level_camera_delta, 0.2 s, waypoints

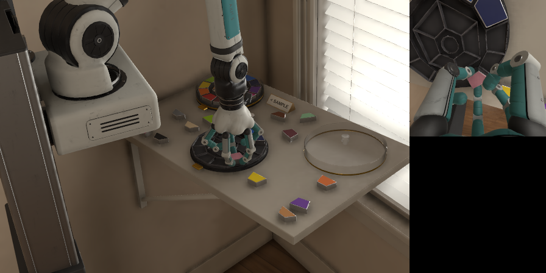R 4 923 1374, 0 100 0, 19 -1 -98, 29, tips 0 -24 146, 26 -9 108, 13 18 147, -13 18 147, -25 -9 108. Base. Camera 956, -4 53 85, 100 8 0

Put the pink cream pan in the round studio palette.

R500500500500500500503t500493500i500500501m504505499r496505499l500500501 B500500500
